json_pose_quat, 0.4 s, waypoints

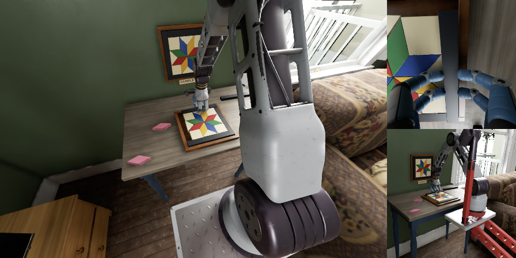R 857 -43 28, 0 1 -100, 100 -1 0, 22, tips 18 -20 130, 18 18 130, -18 18 130, -18 -19 131. Camera 305 167 541, 62 -19 -76, -29 -96 0
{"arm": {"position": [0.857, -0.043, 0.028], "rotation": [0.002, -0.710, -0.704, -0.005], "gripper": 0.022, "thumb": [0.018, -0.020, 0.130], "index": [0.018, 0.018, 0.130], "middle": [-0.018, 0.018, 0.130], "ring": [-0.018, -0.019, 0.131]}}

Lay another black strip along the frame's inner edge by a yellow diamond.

{"arm": {"gripper": 0.028, "thumb": [0.018, -0.024, 0.130], "index": [0.018, 0.023, 0.130], "middle": [-0.018, 0.023, 0.130], "ring": [-0.018, -0.024, 0.131]}}
